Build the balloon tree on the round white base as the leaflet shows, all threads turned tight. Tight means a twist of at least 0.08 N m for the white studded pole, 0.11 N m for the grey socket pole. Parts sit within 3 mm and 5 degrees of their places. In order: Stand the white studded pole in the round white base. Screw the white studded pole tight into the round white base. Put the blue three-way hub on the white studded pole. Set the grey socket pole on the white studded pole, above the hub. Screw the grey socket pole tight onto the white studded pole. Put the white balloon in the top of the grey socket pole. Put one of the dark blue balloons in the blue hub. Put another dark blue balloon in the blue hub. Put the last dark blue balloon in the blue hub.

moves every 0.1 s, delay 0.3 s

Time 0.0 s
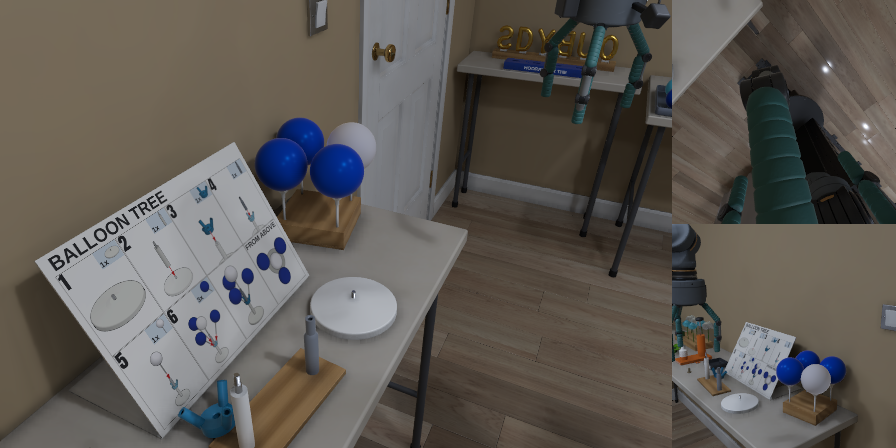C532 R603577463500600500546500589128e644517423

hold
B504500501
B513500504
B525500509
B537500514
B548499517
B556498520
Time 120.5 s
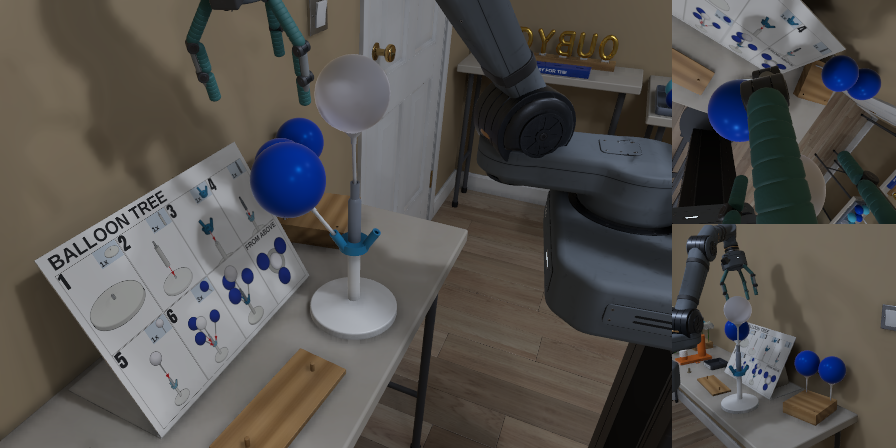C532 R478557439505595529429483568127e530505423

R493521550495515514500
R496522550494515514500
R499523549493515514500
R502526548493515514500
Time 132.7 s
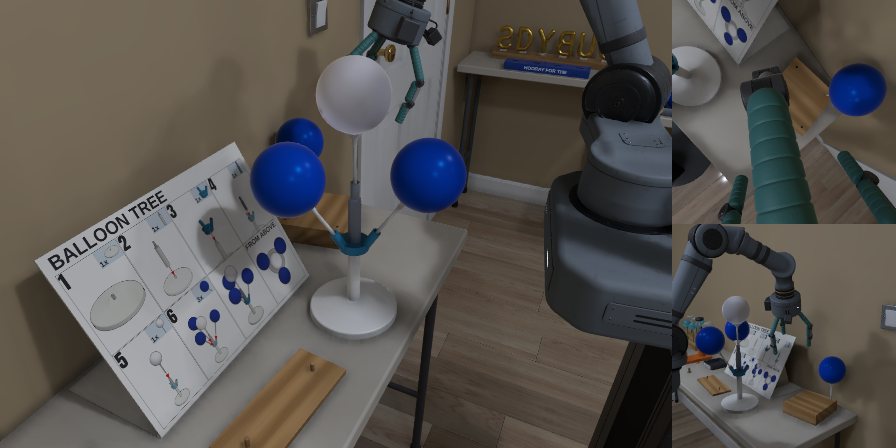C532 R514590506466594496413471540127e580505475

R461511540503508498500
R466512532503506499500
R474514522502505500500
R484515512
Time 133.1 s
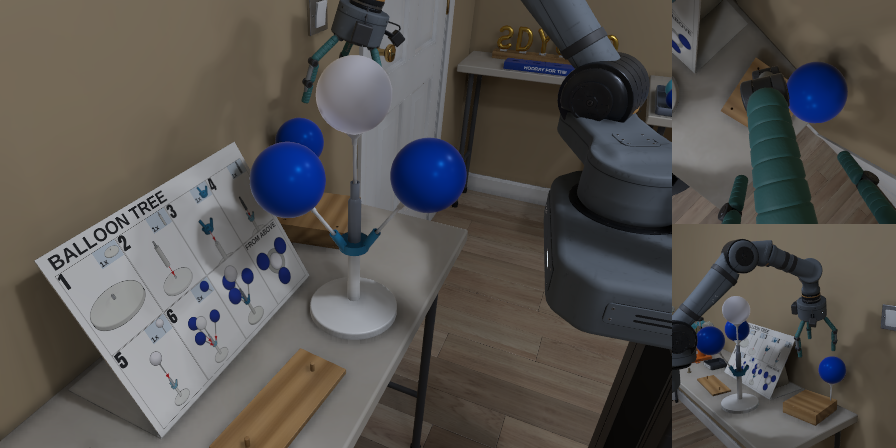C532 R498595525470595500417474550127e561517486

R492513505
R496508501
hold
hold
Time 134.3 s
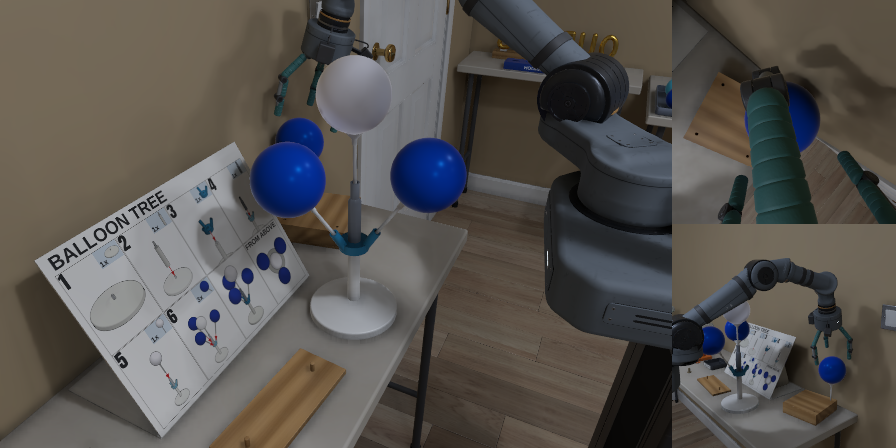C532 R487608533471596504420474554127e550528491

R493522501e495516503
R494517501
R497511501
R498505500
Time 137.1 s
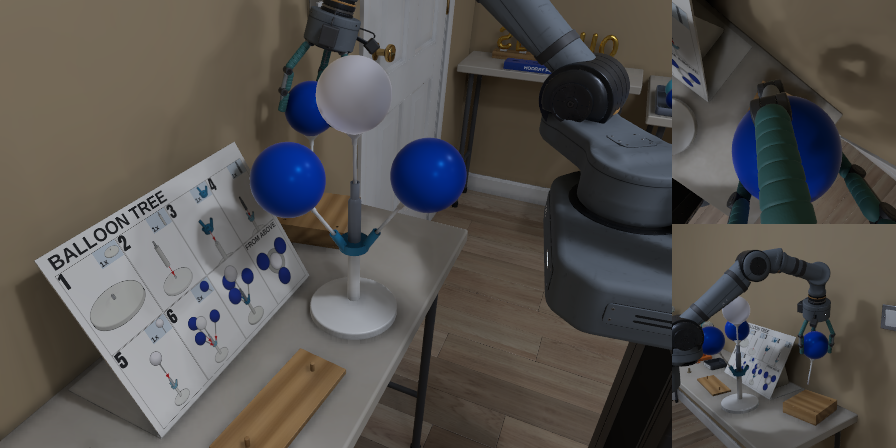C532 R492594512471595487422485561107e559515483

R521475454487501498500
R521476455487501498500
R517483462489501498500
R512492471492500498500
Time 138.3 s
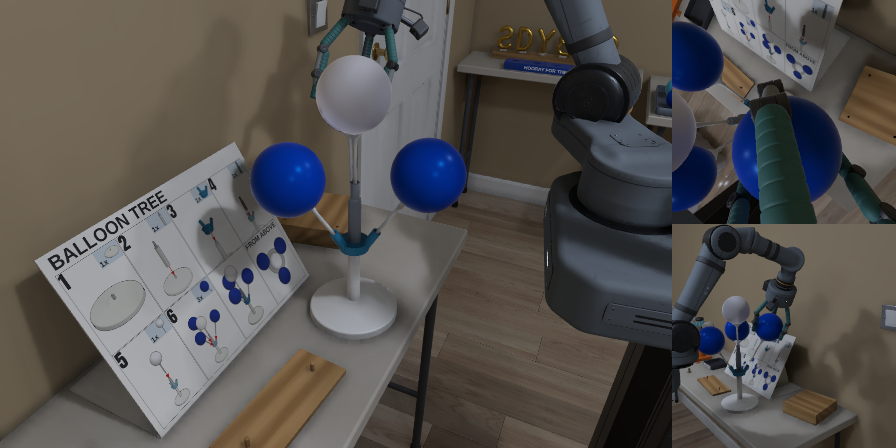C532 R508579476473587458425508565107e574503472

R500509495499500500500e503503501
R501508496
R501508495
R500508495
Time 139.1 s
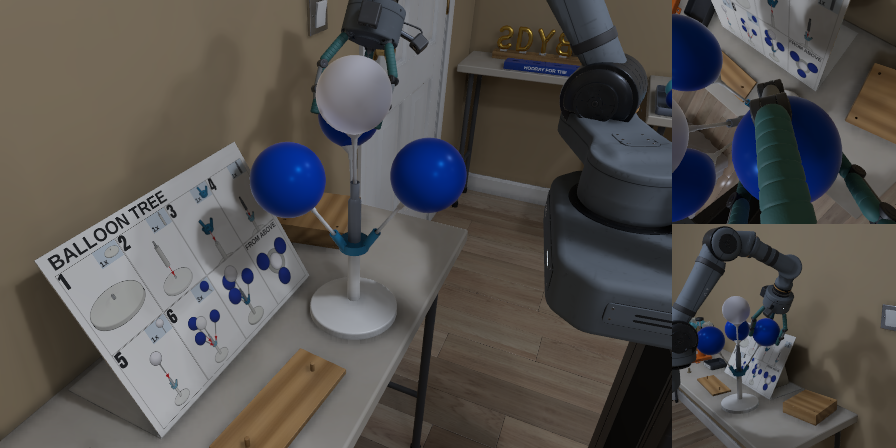C532 R508585473473586457425509565107e574504472

R501509495
R501507496
R501504498
hold
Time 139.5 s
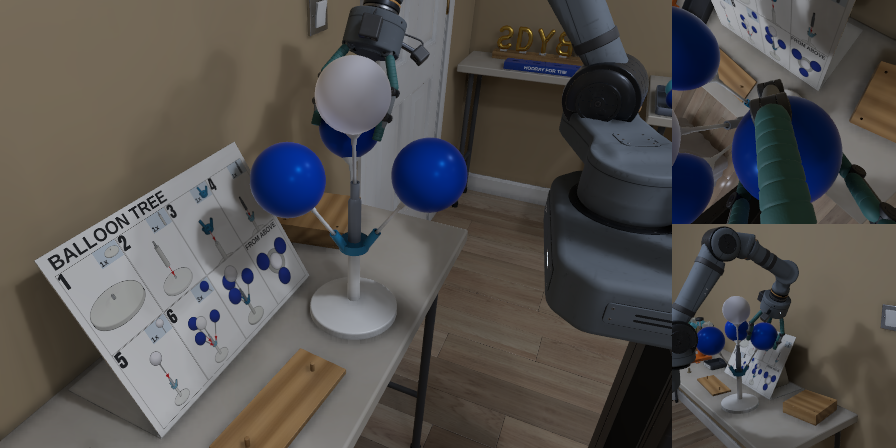C532 R509590470473586457425509565107e574504471

hold
R500501499500500500520
hold
hold
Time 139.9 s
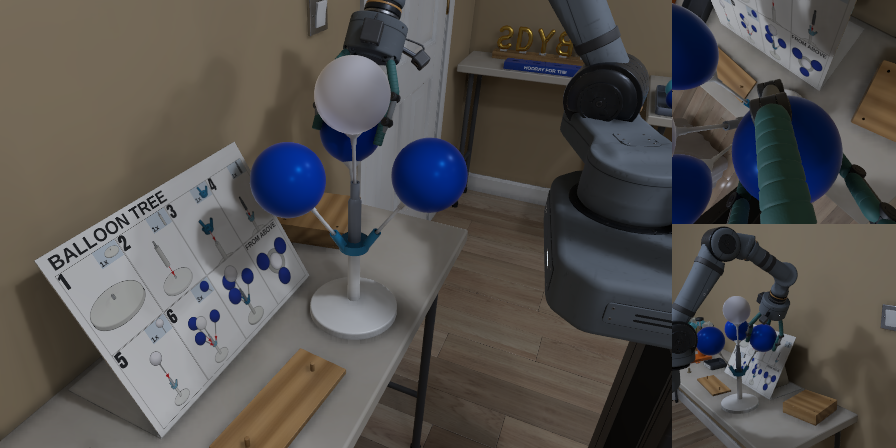C532 R509590470473586457425509565107e574504471

R500500500
hold
hold
R500499501
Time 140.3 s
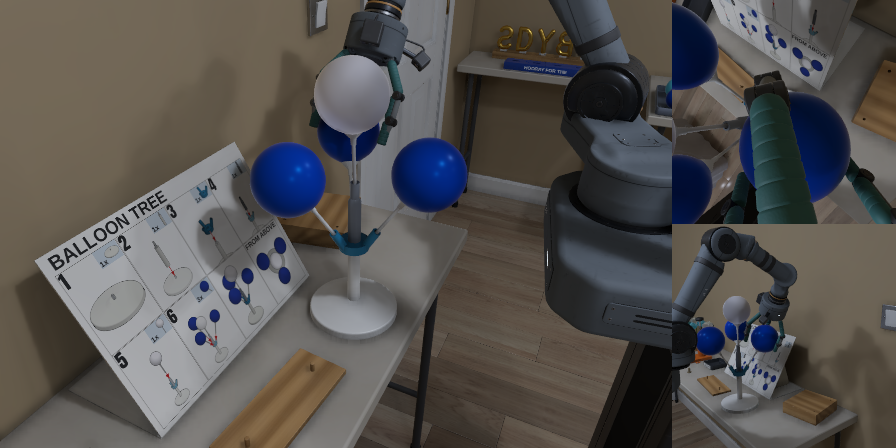C532 R509591469473586457425509565127e574504471

R502494503
R504487506
R508475512
R511465518
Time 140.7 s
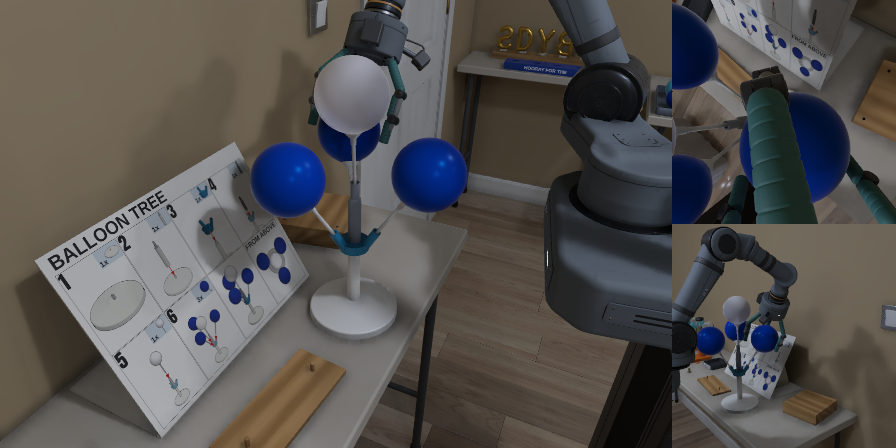C532 R509590470473586457425509565127e574504471

R512460521
R512461519
R509471514
R505482509
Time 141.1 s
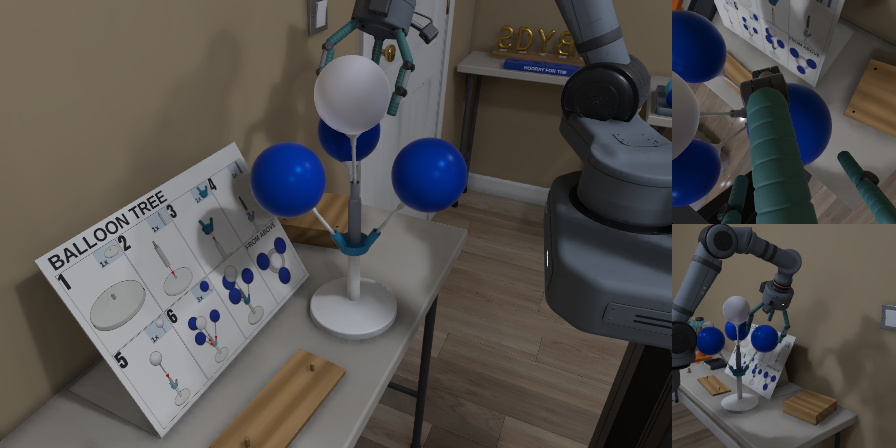C532 R513576477473586457425509566127e578502472

R502492504
hold
hold
hold
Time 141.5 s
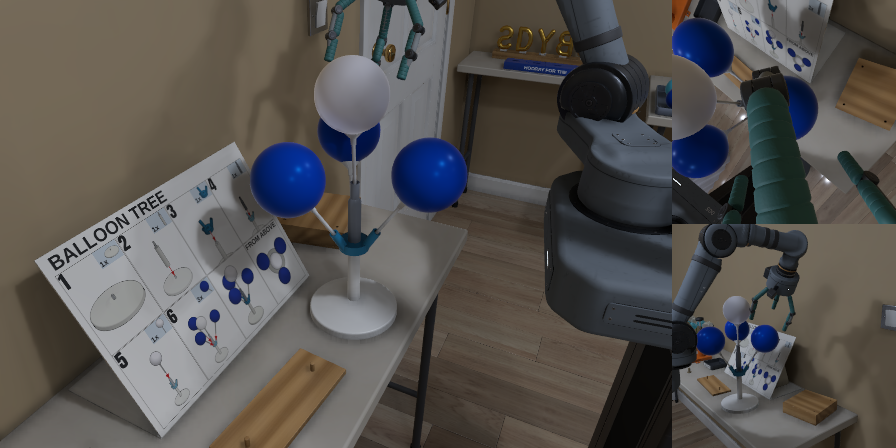C532 R516567481473586457425509565127e579502473

hold
hold
hold
hold
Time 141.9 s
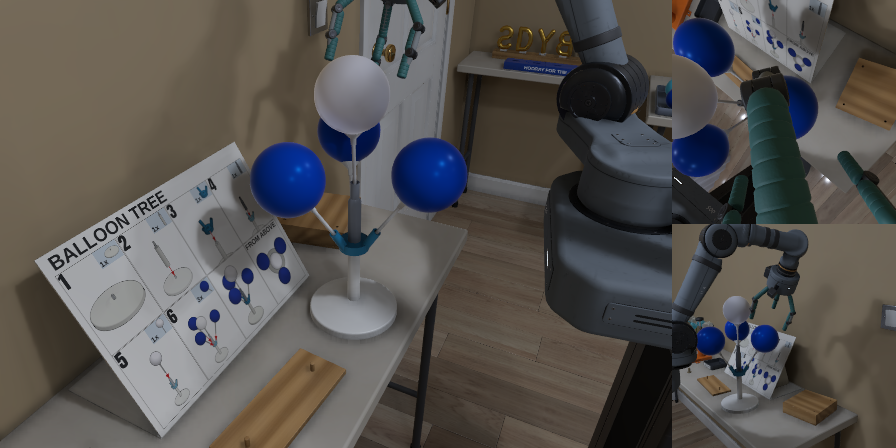C532 R516567481473586457425509565127e579502473

hold
hold
hold
hold
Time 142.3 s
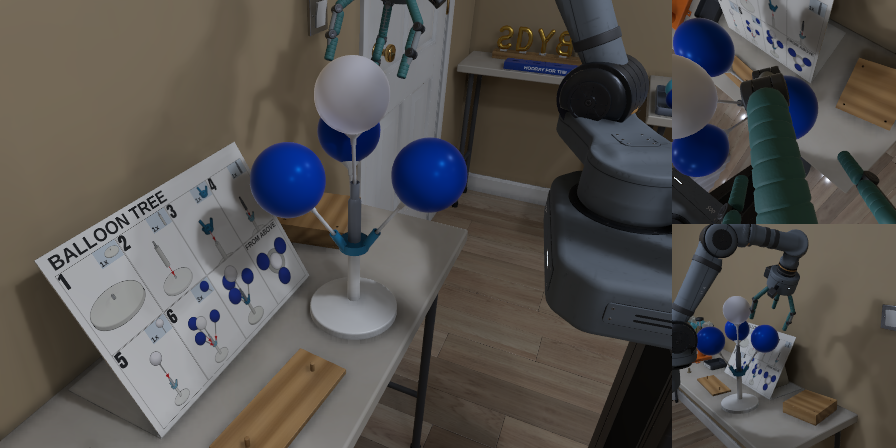C532 R516567481473586457425509565127e579502473

done
